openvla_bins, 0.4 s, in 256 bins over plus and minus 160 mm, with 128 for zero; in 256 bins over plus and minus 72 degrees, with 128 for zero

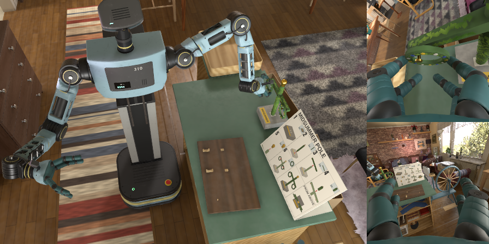R -391 193 1123, 99 14 -3, -14 86 -49, 112, tips 19 -66 131, 19 66 131, -19 66 131, -19 -66 131. L 438 -192 1697, 59 -8 80, 18 98 -4, 68, tips 18 41 131, 19 -43 131, -19 -19 128, -19 18 128. Base. Camera 1444, -1 -59 -81

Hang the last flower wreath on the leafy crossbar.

128 128 128 128 128 128 255 128 128 128 128 128 128 128 128 128 128 128 128 128 128 128 128 128 128 171 128 145 129 128 104 130 128 124 128 128 132 128 128 128 128
